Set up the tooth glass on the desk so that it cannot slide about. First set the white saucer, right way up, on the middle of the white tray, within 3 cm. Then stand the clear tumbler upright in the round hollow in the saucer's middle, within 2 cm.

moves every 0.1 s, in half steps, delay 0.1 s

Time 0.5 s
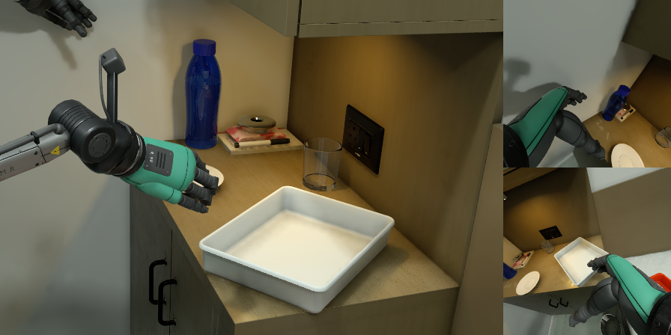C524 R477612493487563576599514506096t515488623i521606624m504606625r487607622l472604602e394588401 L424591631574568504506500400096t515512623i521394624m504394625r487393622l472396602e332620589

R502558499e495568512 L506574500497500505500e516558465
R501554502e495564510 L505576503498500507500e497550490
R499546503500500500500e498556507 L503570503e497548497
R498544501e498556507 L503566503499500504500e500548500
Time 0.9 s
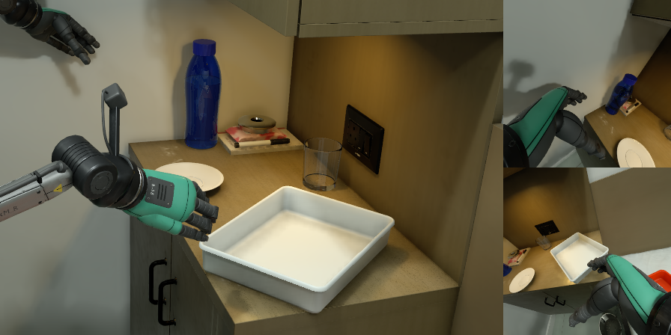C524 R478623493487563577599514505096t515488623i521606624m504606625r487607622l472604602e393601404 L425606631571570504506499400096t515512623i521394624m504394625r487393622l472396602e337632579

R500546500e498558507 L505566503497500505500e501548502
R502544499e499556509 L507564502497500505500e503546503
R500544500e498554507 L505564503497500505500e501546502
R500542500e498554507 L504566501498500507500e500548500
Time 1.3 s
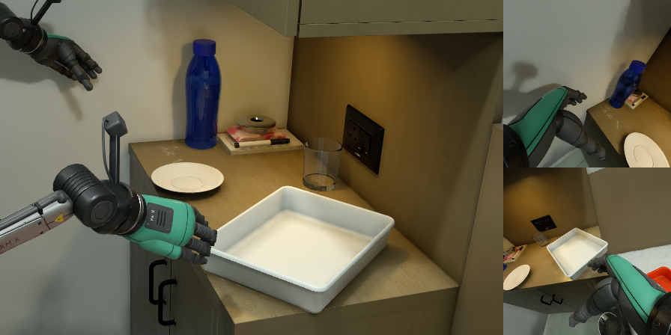C524 R478633493487563576599514505096t515488623i521606624m504606625r487607622l472604602e392612405 L426620631569573502506498400096t515512623i521394624m504394625r487393622l472396602e337642579

R500540500e499556509 L504568501e500548500
R500540500e499560511 L504568501497500505500e501550502
R500534500e499560511 L503560503497500505500e506550506
R498518501e499550511 L503538501499500504500e511540509
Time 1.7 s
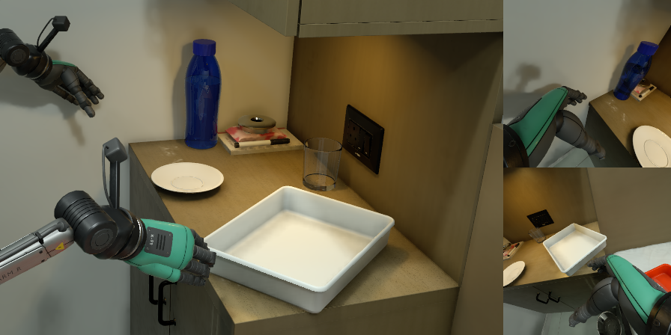C524 R478641493487563576599514505096t515488623i521606624m504606625r487607622l472604602e392624407 L427634631566575501506497400096t515512623i521394624m504394625r487393622l472396602e337652579

Re501530508 Le508520506
hold
hold
R497502499500500500500
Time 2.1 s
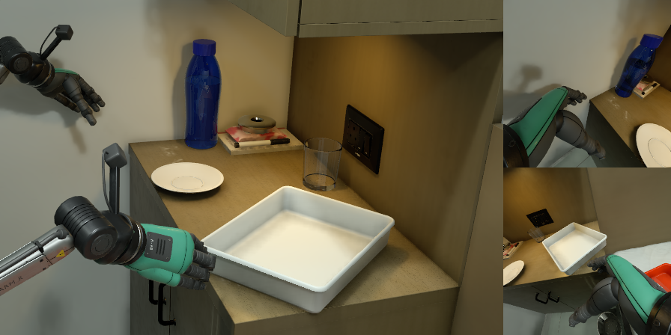C524 R478642493487563576599514505096t515488623i521606624m504606625r487607622l472604602e392631408 L427636632565576501506497400096t515512623i521394624m504394625r487393622l472396602e339657580

R500502500
hold
L501502502
Ri501500500r500487501l500497502
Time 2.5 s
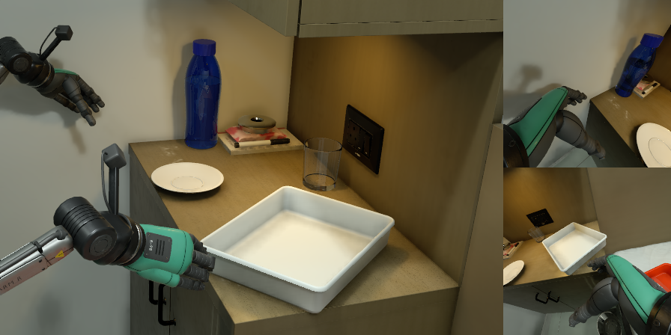C524 R478642493487563577599514505096t515488623i521606624m504606625r487607622l472604602e391631408 L427637632565576501506497400096t515512623i521394624m504394625r487393622l472396602e339657580

Ri502500500m501500500r500460494l502476507
Rm502500500r502439468l506444494
Ri502500500m502500500r503448451l507439465
Rr502475452l504461454
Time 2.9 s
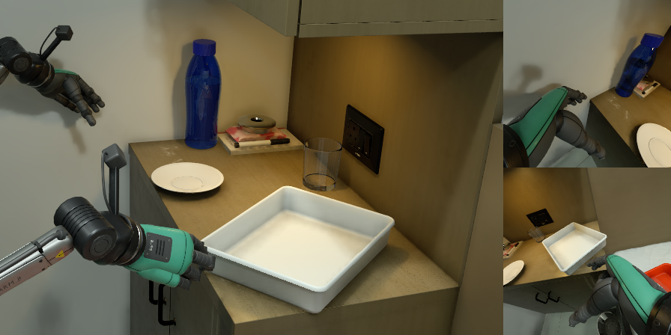C524 R478642493487563577599514505096t515488623i523605624m505606625r488553604l476562606e392631408 L427637632565576501506497400096t515512623i521394624m504394625r487393622l472396602e339657580

Rr501495473l502489464
Rl500500488
Rt500501500i500497501m500499500l501501494
R497500511499498496500t500506501i500490501m500493500r500500499
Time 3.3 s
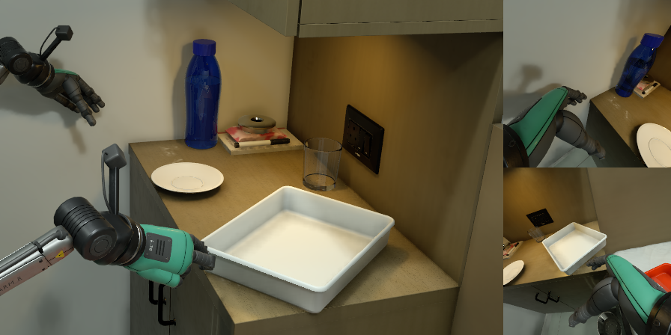C524 R478642493487563577599514505096t515488623i524605624m506606625r490540567l478538563e392631408 L427637632565576501506497400096t515512623i521394624m504394625r487393622l472396602e339657580

R494500527497496490500t500511501i500486501m500488500
R489500550496494480500t500515501i500488500m500488500
R485500570493492473500t500513501i500490500m500488500
R480498587491490467500t500512500i500489500m500488500
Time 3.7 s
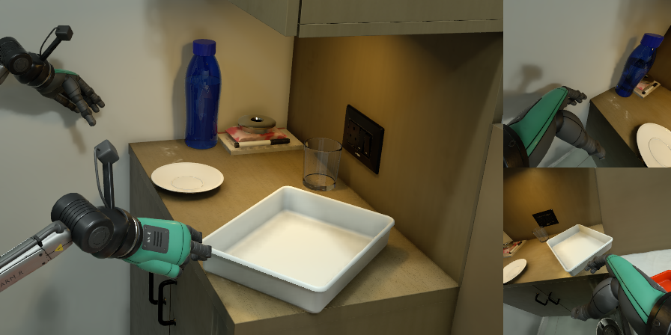C524 R476643500491566575600505508076t515501624i524591626m506594625r490540566l479539560e393631409 L427637632565576501506497400096t515512623i521394624m504394625r487393622l472396602e339657580

R480498593491490465500t500513500i500489500m500488500
R479498595492490463500t500511500i500489500m500488500
R479498597492490463500t500511500i500488500m500488500
R479500595490490463500t500509500i500488500m500488500
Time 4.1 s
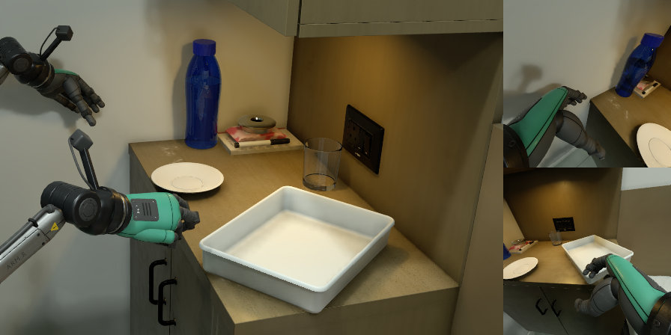C524 R473643519502572570597481516048t515515625i524577626m506579625r490540566l479539560e397637416 L427637632564576501506497400096t515512623i521394624m504394625r487393622l472396602e339657580

R479500595490490463500t500509500i500494500m500488500
R479500595490490463500t500509500i500494500m500495500
R480500595490488463500t500504500m500496500
R480502595490488463500i500499500m500499500
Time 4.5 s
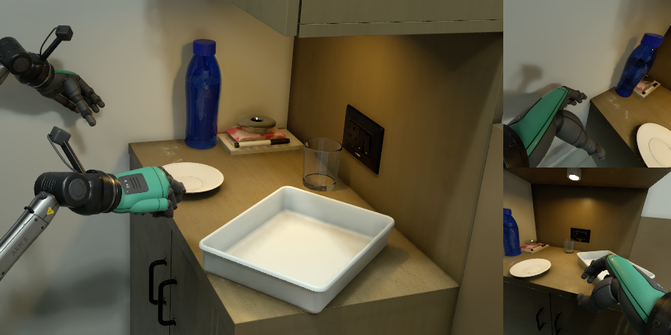C524 R469643538516575565588459525027t515526625i524567626m506567625r490540566l479539560e400647430 L427637632564576501506497400096t515512623i521394624m504394625r487393622l472396602e339657580

R480502595492490463500t500505499i499496499m500495499r500500499
R479500595492490463500t500502500i500499500m500499500r500500501
R479500595490490463500r500500501
R479502595491488465500i500501500
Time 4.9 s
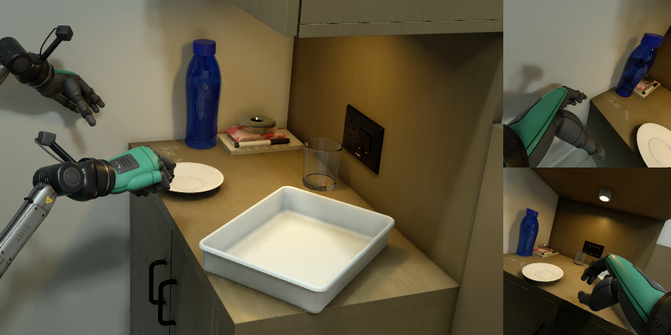C524 R466643557530573561573441535020t515529624i523564625m506565625r490540566l479539559e401653445 L427637632564576501506497400096t515512623i521394624m504394625r487393622l472396602e339657580

R479502595491488465500i500501500e509510566
R480504595492488463500e508506565
R480510595492490463500e503504566
R487526582493492471500e494502559
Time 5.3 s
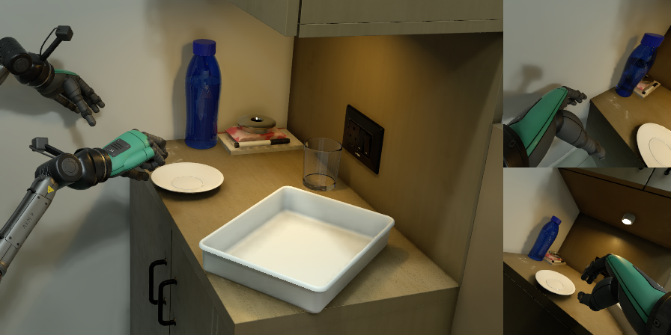C524 R463644577543568559552428545022t515528625i524565626m506565625r490540567l479539559e403656459 L427637632564576501506497400096t515512623i521394624m504394625r487393622l472396602e339657580

R495542563494494481500e486502547
R504548537497496490500
R506540519501498496500
R506526506
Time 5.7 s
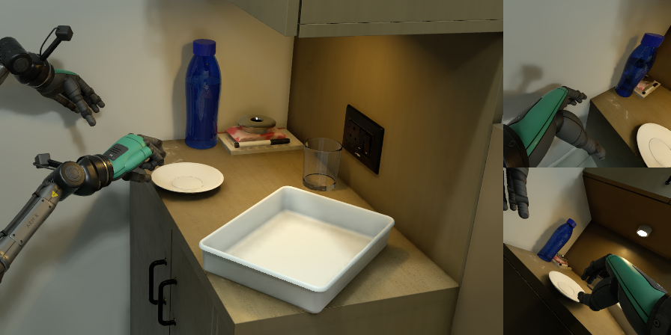C524 R462651588549565559541424550022t515528625i524565626m506565625r490540567l479539559e401656469 L427637632565576501506497400096t515512623i521394624m504394625r487393622l472396602e338657580

hold
hold
hold
hold
R506510506
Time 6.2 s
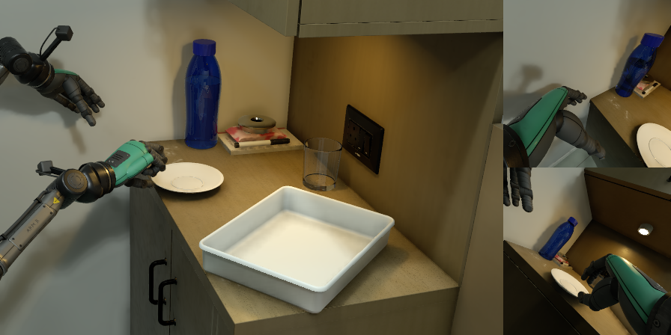C524 R462654589549564559541423549022t515528625i524565626m506565625r490540567l479539559e399656471 L427637632565576501506497400096t515512623i521394624m504394625r487393622l472396602e338657580

R513520515
R519528521
R523530524
R521528525
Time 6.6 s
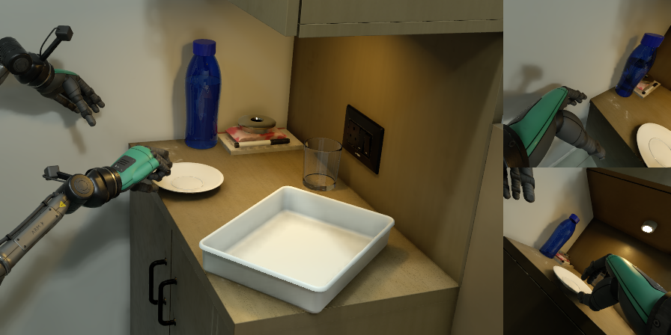C524 R465658592549564559541423549022t515528625i524565626m506565625r490540567l479539559e398656474 L427637632565576501506497400096t515512623i521394624m504394625r487393622l472396602e339657580

R521524525e511494526
R518514522
R518506522
R516504518e520492517
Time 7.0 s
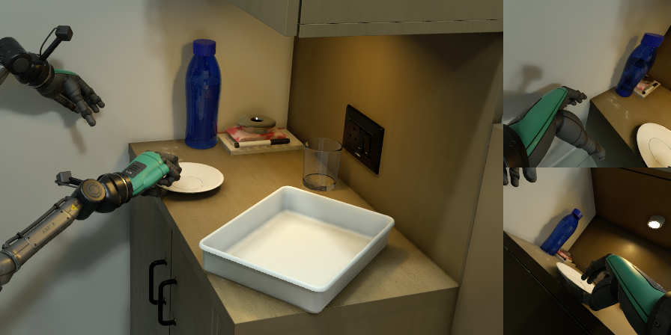C524 R469662597549564559541423549021t515530624i524565626m506565625r490540567l479539559e400655479 L427637632565576501506497400096t515512623i521394624m504394625r487393622l472396602e339657580

R516502516t500498500
R509502510
Rt500497500
Rt500496501
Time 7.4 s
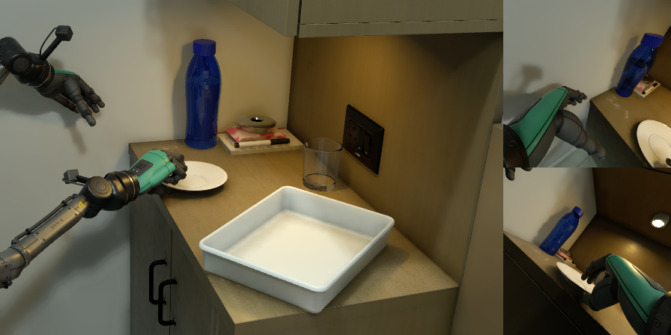C524 R471662599549564559541423549020t515530624i524565626m506565625r490540567l479539559e403654482 L427637632565576501506497400096t515512623i521394624m504394625r487393622l472396602e339657580

hold
Rt499496501
Rt500497501i500495500m500495500
Rt500498500
Ri500494500m500495500
Ri500494500m500495500
Ri500494500m500495500
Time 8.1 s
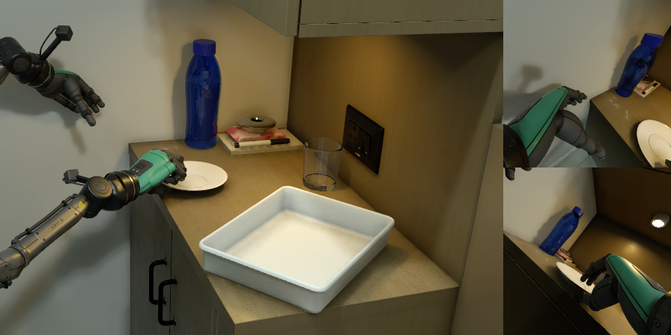C524 R471662599549564559541423549015t515530624i524561626m506561625r490540567l479539559e403654482 L427637632565576501506497400096t515512623i521394624m504394625r487393622l472396602e339657580

Ri500494500m500495500
Ri500494500m500494500
Rm500495500
Rt500502500i499497499m500499499r500500499
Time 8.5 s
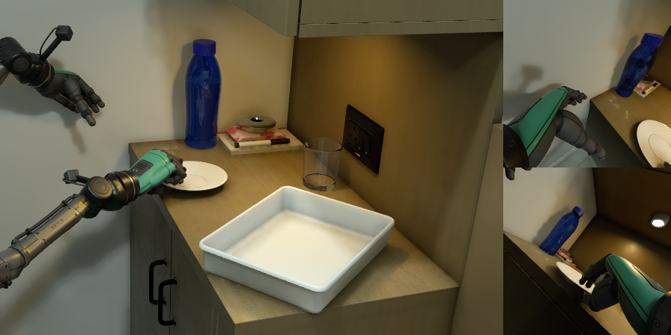C524 R471662599549564559541423549009t515530624i524554626m506555626r490540567l479539559e403654482 L427637632565576501506497400096t515512623i521394624m504394625r487393622l472396602e339657580

Rt501512497i498494497m500496497r500500497l500500498
Rt502524491i497490494m499491493l500500497
Rt503529487i497488493m499488492r500500497l501500497
Rt503525489i497487493m499490494r500500497l501501497
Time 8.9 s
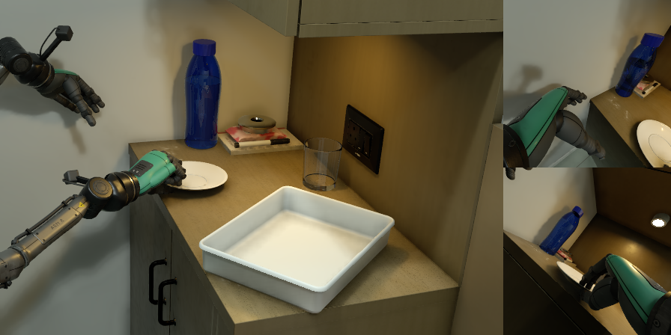C524 R471662599549564559541423549000t515536623i523549624m506550623r490540564l479539558e403654482 L427637632565576501506497400096t515512623i521394624m504394625r487393622l472396602e339657580

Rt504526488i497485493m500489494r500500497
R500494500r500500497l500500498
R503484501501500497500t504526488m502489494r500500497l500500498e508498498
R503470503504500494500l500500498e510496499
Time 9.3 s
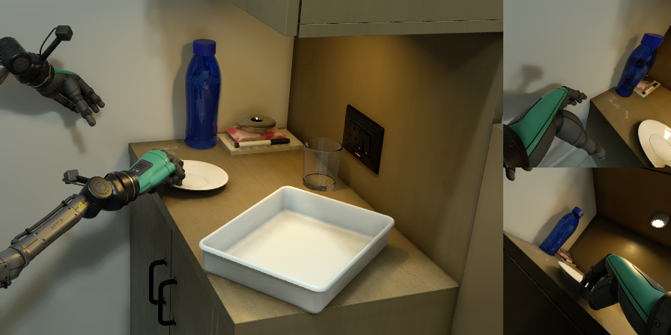C524 R471662599549564559541423549000t515536622i521549624m504549623r490540561l479540555e403654482 L427637632565576501506497400096t515512623i521394624m504394625r487393622l472396602e339657580

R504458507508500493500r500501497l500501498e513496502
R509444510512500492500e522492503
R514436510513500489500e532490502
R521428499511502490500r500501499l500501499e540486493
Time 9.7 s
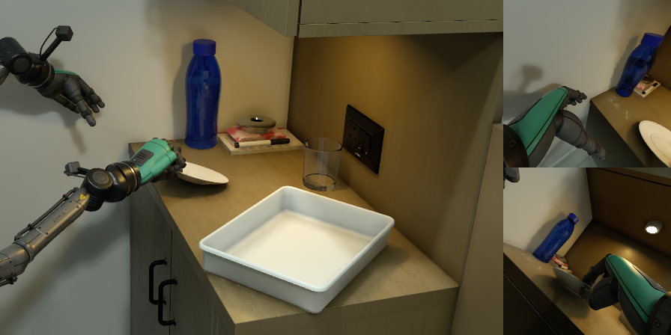C524 R473654601552559562538419545000t515537622i521548624m508549623r490541558l479540552e405653483 L427637632564576501506497400096t515512623i521394624m504394625r487393622l472396602e339657580

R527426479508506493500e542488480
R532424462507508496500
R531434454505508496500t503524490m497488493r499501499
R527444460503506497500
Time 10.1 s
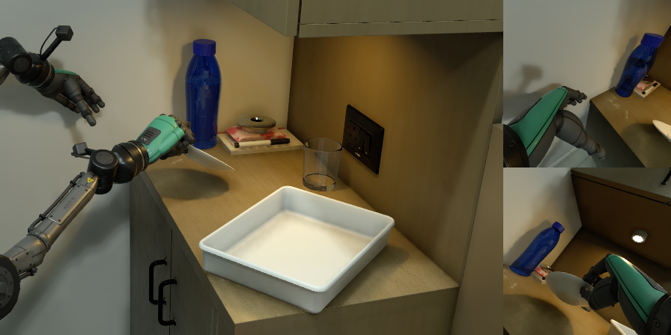C524 R478640598557552564535415539000t515538622i521549624m508549624r490541557l478541551e414650479 L427637632565576501506497400096t515512623i521394624m504394625r487393622l472396602e339657580

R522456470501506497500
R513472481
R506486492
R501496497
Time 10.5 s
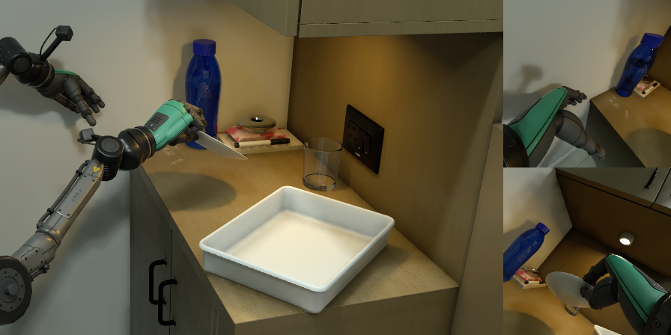C524 R483631591560550562535414536000t515538622i521549625m505550624r490542556l478541551e419649475 L427637632565576501506497400096t515512623i521394624m504394625r487393622l472396602e339657580

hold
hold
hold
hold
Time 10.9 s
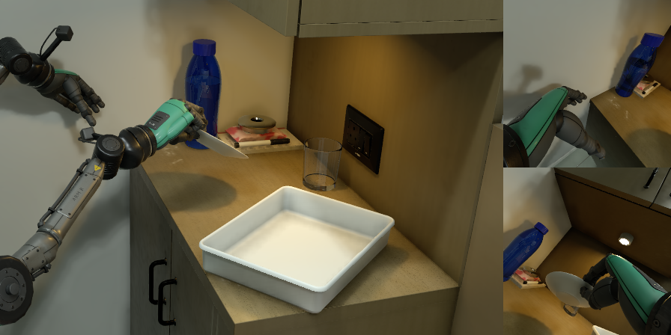C524 R483630591560550562535414536000t515538622i521549625m505550624r490542556l478541551e419648475 L427637632564576501506497400096t515512623i521394624m504394625r487393622l472396602e339657580

R511498482502504499500
R526498462502508499500
R543500440502512499500t502523490i498484492m500487492r500501499
R555500425500514500500e510498455
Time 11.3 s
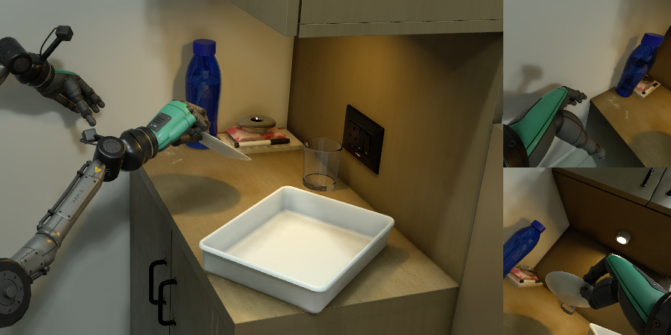C524 R486630588562550561536413535000t515538622i521549625m505550624r490542556l478541551e418649473 L427637632565576501506497400096t515512623i521394624m504394625r487393622l472396602e339657580

R566500411500516500500
R570498406500516500500
R570500406500518500500
R570498406501518497500i497485492
